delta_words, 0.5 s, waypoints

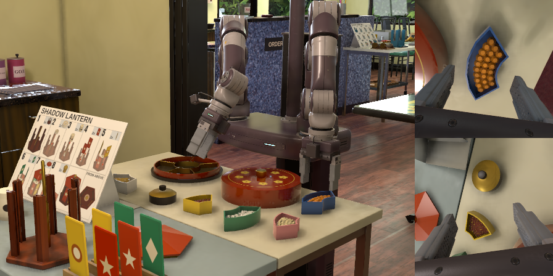R -27 436 1690, -47 86 -20, 26 35 90, 85. L 310 504 1620, 0 100 0, 71 0 -70, 85. Base. Camera 583, 0 23 97, 100 0 0

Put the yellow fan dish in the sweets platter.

R right 6 down 3 near 64 tipaway 12 ccw 28 tipleft 15 L right 0 B500500500
